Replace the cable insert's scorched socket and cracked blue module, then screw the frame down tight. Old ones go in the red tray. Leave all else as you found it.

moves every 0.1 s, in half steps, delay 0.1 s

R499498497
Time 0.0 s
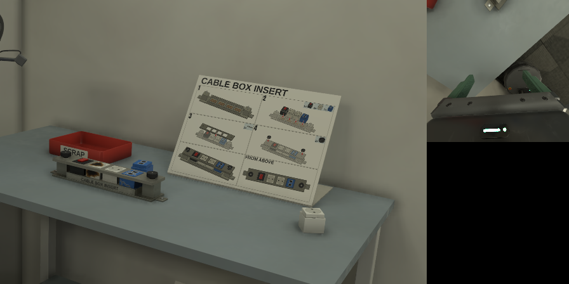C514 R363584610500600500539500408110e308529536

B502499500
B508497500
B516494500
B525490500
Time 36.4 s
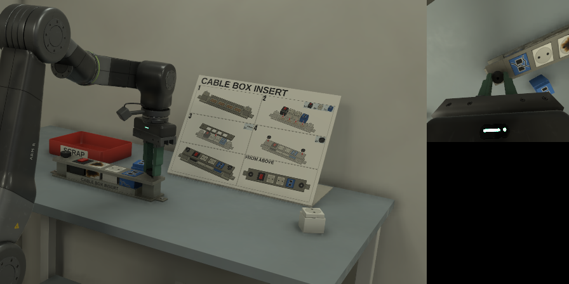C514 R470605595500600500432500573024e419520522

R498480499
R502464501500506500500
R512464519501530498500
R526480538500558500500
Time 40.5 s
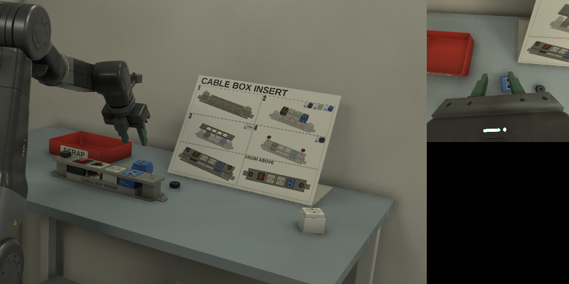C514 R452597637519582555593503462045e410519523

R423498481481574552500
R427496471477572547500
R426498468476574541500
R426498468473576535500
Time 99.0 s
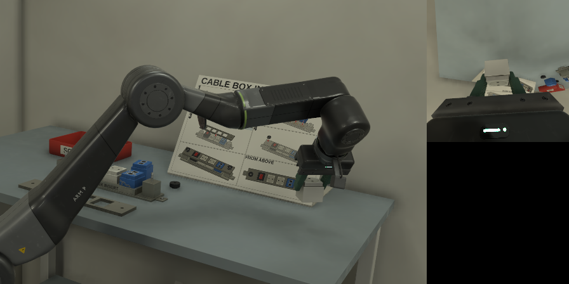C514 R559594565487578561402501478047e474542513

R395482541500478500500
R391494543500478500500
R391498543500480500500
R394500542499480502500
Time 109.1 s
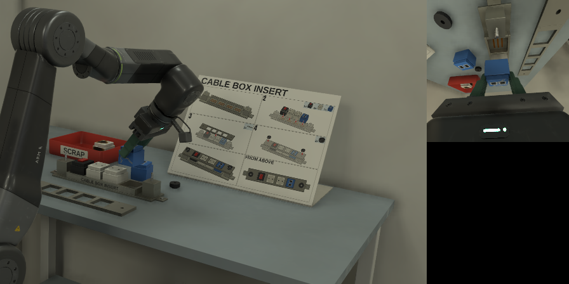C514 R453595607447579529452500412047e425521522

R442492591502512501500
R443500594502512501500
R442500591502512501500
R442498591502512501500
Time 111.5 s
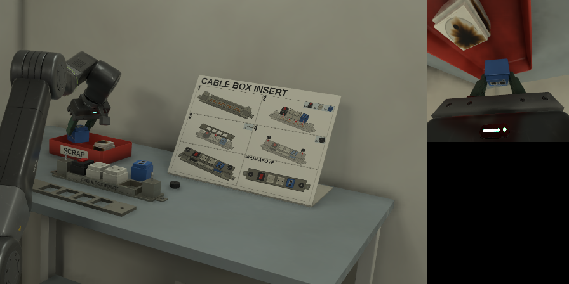C514 R404607685459579545426500433047e409545567

R499530497
R499514497
hold
hold
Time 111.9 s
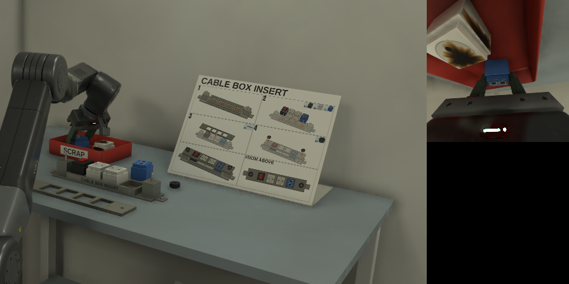C514 R404613684459579546426500433047e409546568

R499498497500500500514
hold
hold
hold
hold
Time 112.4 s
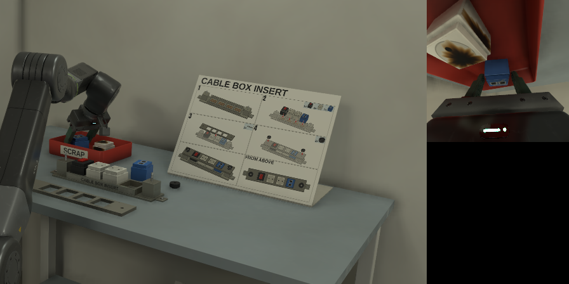C514 R404613684459579545426500433061e409546568

hold
R500458500
R503424495
R526428471501492498503
R552458447500482500505
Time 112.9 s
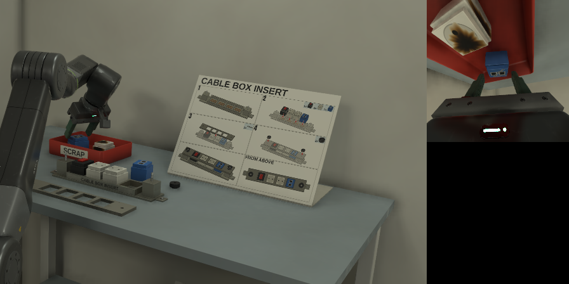C514 R405605684459579545426500433061e409545567

R567480433500478500500
R572492429500478500507
R573496427500480500500
R573496427499480502500
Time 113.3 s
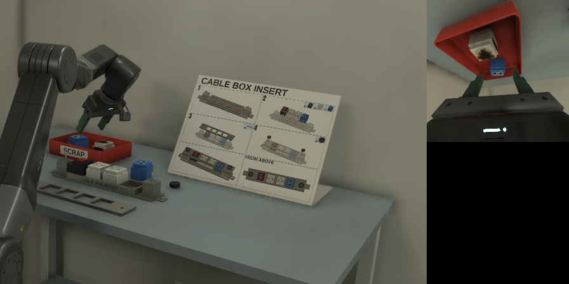C514 R416600674454579540435501424068e416540560

R571496426499478502500
R571498426500478500504
R573496427500478500500
R573496427498480499500
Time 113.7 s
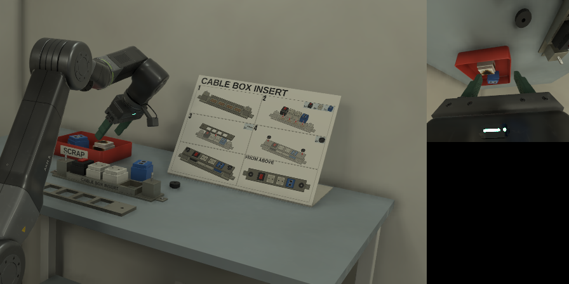C514 R433600657447578532449500414072e424537554

R572498429498480499500
R570496428500478500500
R569498429500480500500
R563502435500482500500
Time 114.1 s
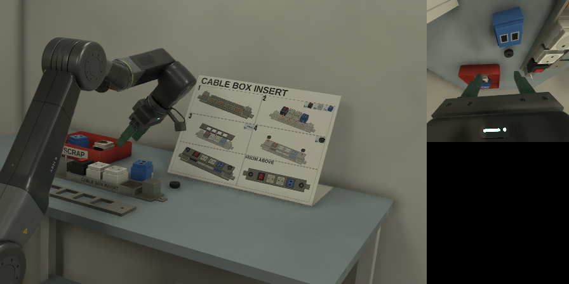C514 R447599643443579524461500408072e432536550

R548510449500488500500
R531516467
R515512483500498500500
hold
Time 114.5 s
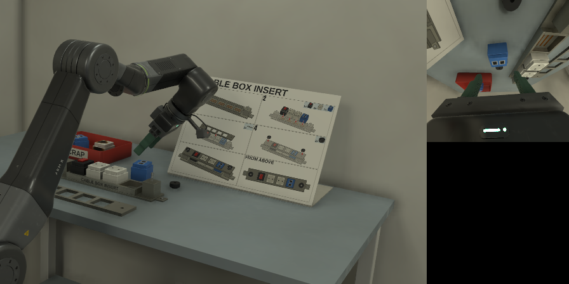C514 R460601631441578519471501404072e438536548

hold
hold
R494520499
R489540498500498500500
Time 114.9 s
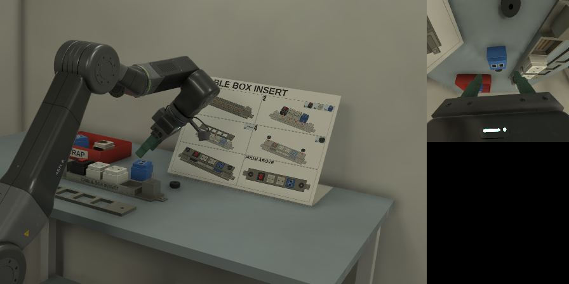C514 R461602630441578518471501404072e438537548

R488548500
R488542500
R491532499
R493522500
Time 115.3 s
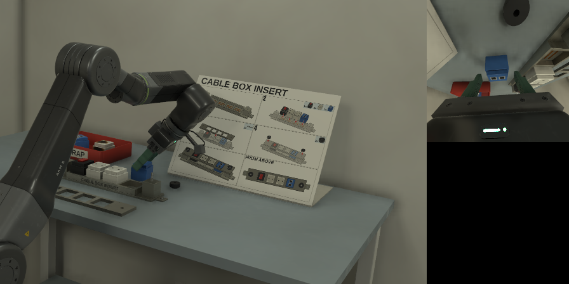C514 R458612631440578518472500404072e438538550

hold
hold
R499498497500500500460
R499498497500500500460
R499498497500500500460
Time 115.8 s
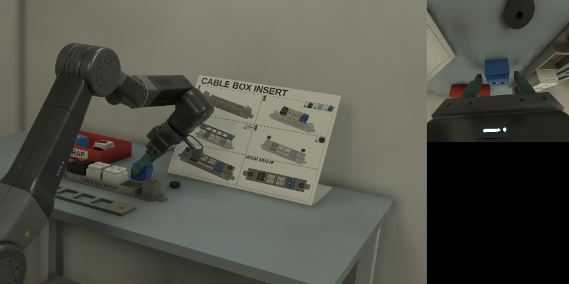C514 R458614631440578518472500404072e438538550

R499498497500500500460
R499498497500500500460
R499498497500500500490
R499498497500500500490
R499498497500500500490
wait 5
R498486499
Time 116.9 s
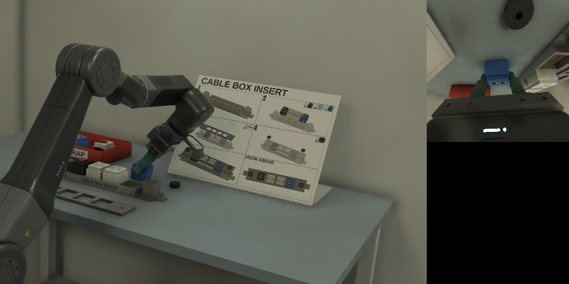C514 R458614631440578517472500404047e438538550

R499472497
R499448495500504500500
R499428490500508500500
R498408480501510498500
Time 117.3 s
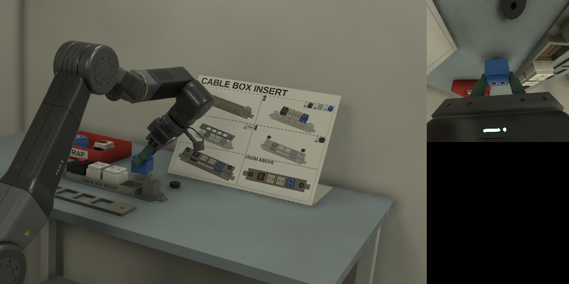C514 R458607631441578518470500404047e437537549

R496404467500512500500
R494426439502514501500
R490460411502514501500
R488482393500514500500
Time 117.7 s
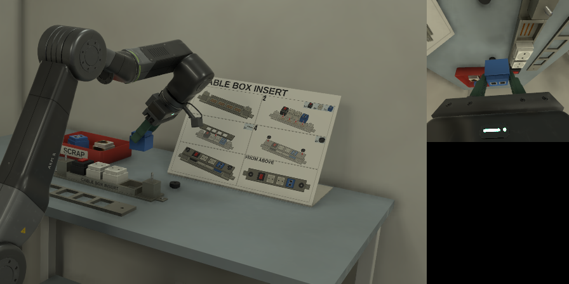C514 R457590621443578524461501408047e433529538

R488500398500512500500
R492526426500508500500
R496546459
R499556486
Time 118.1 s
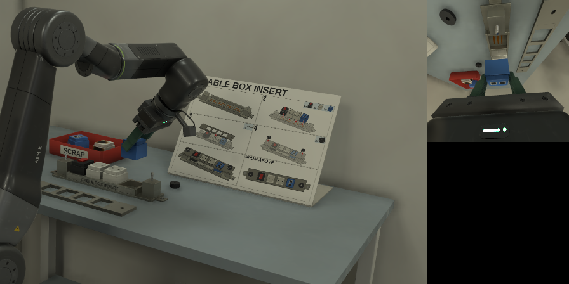C514 R455593603445578529454501411047e426521521

R500556496498500499500
R498550499
R498542499
R499524497
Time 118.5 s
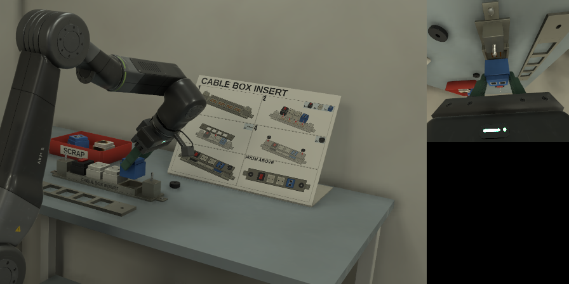C514 R455604602445578529454500411047e427521523

hold
hold
hold
R500498500
R500504500
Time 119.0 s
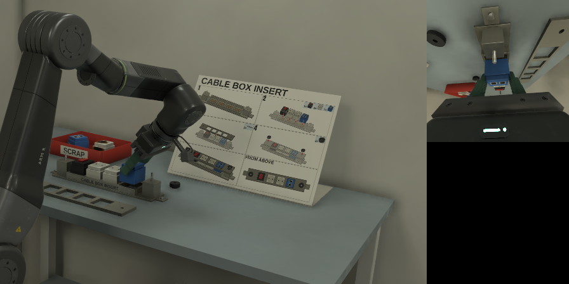C514 R455607602445578528454500411047e428522524

R498508499
R498510499
R498510499
R498510499
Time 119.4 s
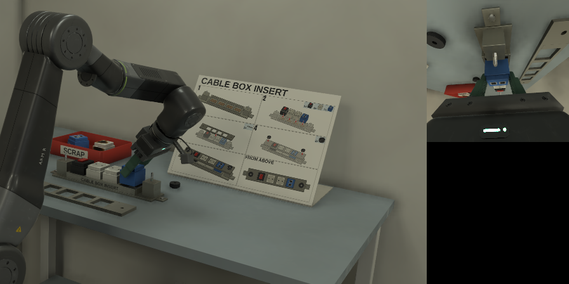C514 R455608603445578529454500411047e428522525

R499510497
R499512497
R498510499
R498510499
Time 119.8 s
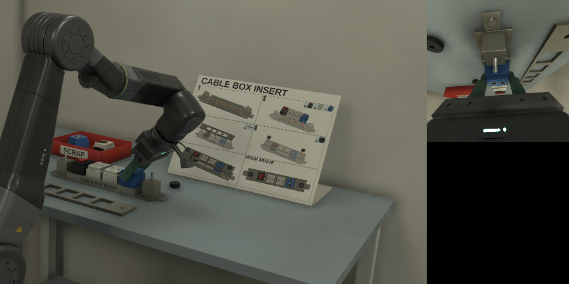C514 R455611603445578528454500411047e429523525

R499510497
R499508497
hold
hold
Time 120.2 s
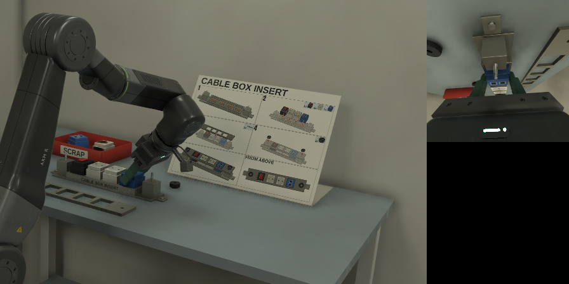C514 R455613603445578529454500411047e430523526

R499498497
hold
hold
hold
R498498499500500500519
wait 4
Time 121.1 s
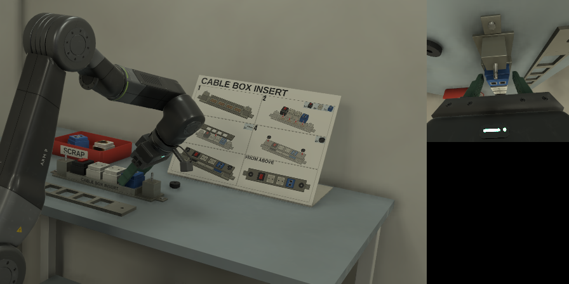C514 R455613603445578528454500411065e429523526

hold
R499462497
R496430495499500497505
R475432483491500483500
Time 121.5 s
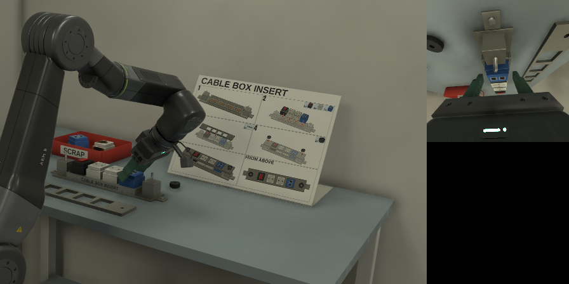C514 R455608603445579528454500411066e429523525

R451458469482500467508
R434480459479500457500
R428496453476500454506
R426502452476500454500
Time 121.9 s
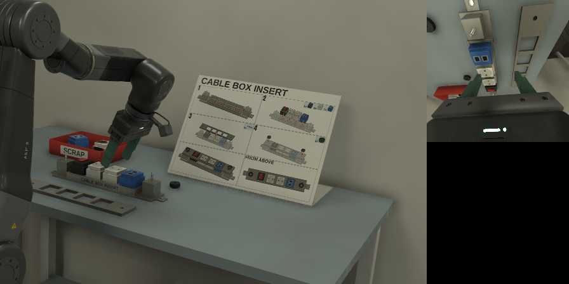C514 R445600596466592518454500411078e416517514

R426506452477500456500
R431526455480500463500
R442546464486500473500
R463550476492500486500
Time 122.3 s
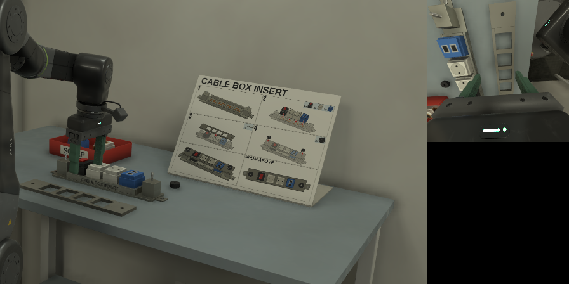C514 R431603587493600504454500411078e406515502

R480544486496500495503
R492526493
hold
R500500500
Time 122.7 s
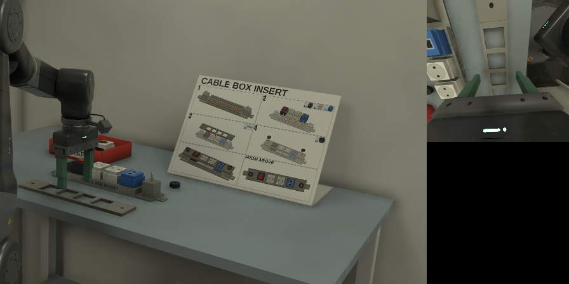C514 R425612584500600500454500411081e405515502

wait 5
R501500498
hold
hold
hold
R501522498
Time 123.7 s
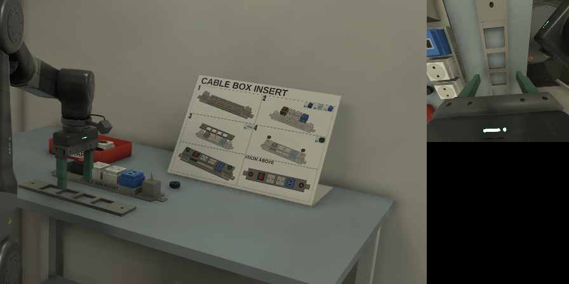C514 R425612584500600500454500411081e405515503

R503542499
R503544499
R501530498
R501514498
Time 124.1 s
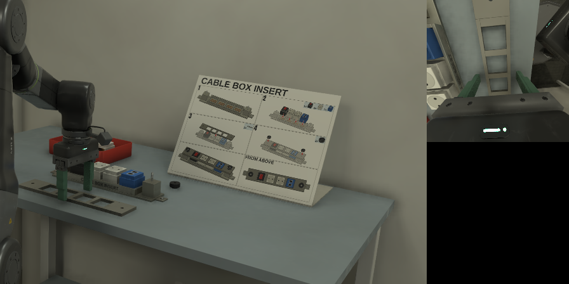C514 R426619584500600500454500411081e405515506

hold
hold
R501500498501500498460
R501500498501500498460
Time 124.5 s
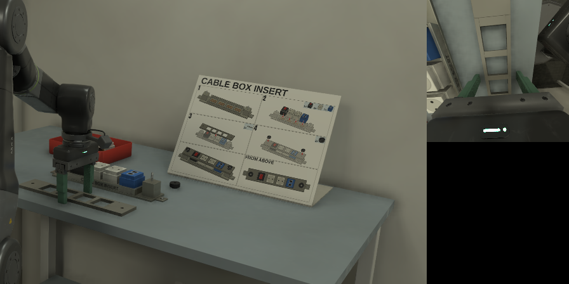C514 R426621584500600500454500411081e405515507

R498498499500500500460
R500498500500500500460
R501500498502500501490
R501500498502500501490
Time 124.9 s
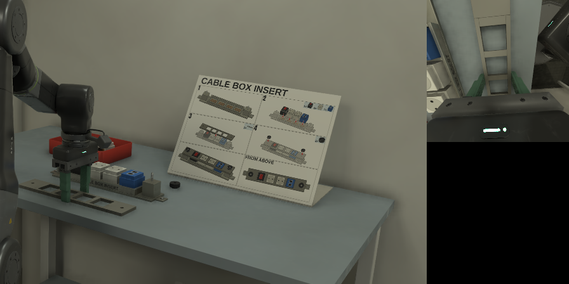C514 R426621584500600500454500411057e405515507

R499500497500500500490
hold
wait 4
R501488498
R502474501
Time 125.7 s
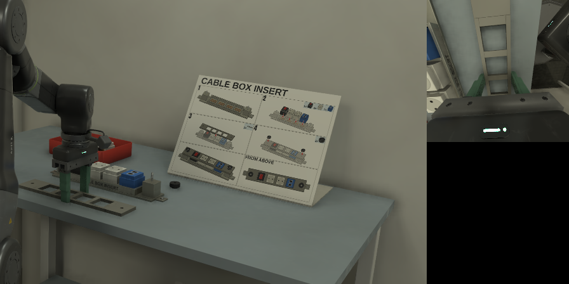C514 R426621584500600500454500411057e405515507

R504452505
R507436508
R514424524
R522426541
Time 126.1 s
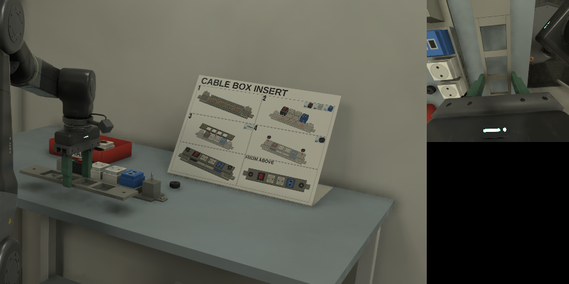C514 R427610586500600500454500411057e405515503

R534450564
R543476581
R546492585
R542496575
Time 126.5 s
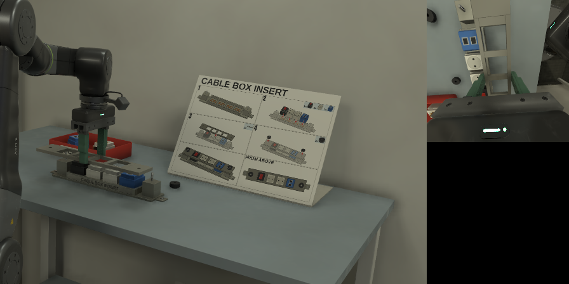C514 R434600600500600500454500411057e407516513

R530504552
R517512531
R507514511
R502512501
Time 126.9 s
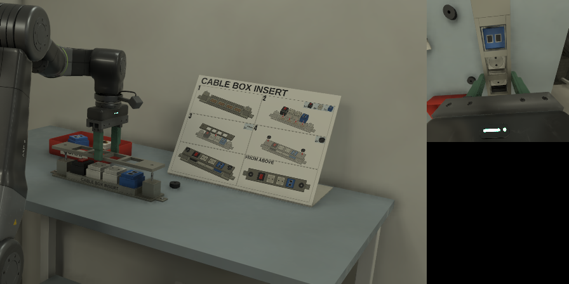C514 R439602610500600500454500411057e410520526

R499508497
hold
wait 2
R499500497
R502504497
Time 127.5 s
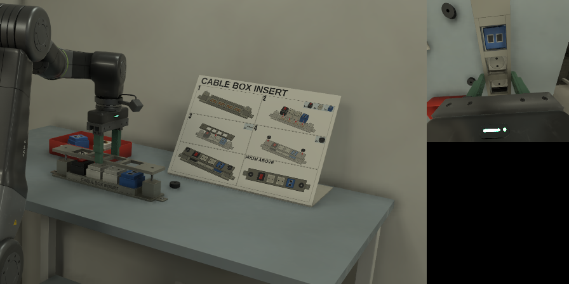C514 R439604611500600500454500411057e410520526

R502508497
R502510497
R499510497
R499510497
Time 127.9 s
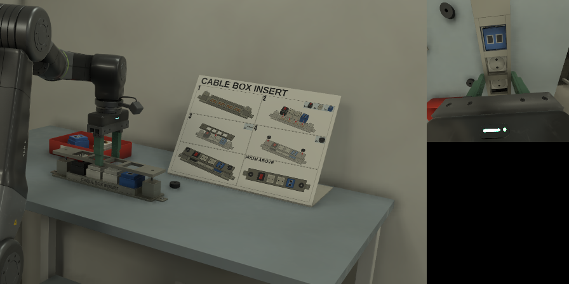C514 R440605611500600500454500411057e410520527

R501510498
R501506498
R498502499
hold
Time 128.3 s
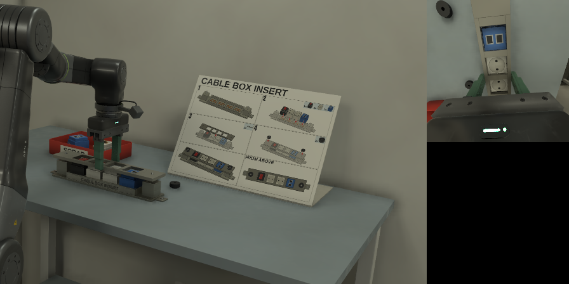C514 R440608611500600500454500411057e410521527

R500500496
hold
R504500498
R503500499
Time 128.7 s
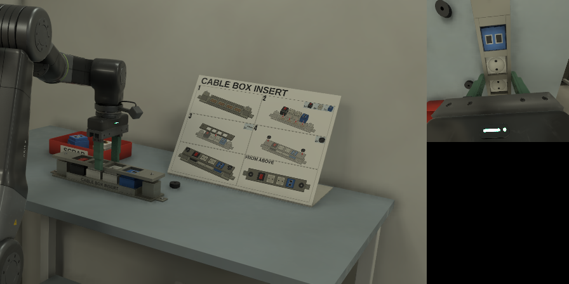C514 R440608610500600500454500411057e410520527

R500502500
hold
R496502500
R498504499
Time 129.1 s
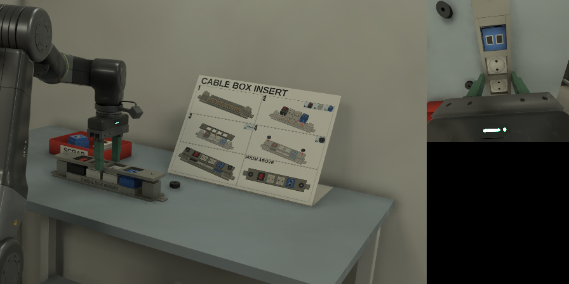C514 R440608611501600500454500411057e410521528

R499508497
R502508497
R501508498
hold
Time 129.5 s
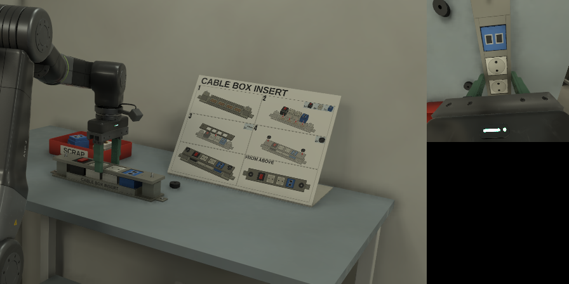C514 R440610611500600500454500411057e410521528

hold
R499502497500500500517
hold
hold
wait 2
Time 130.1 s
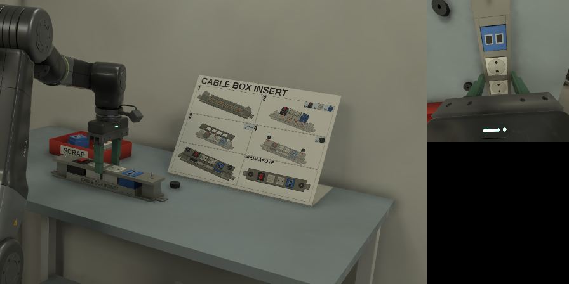C514 R440610611500600500454500411063e410521528

hold
hold
hold
R501472498
R504450500500494500493
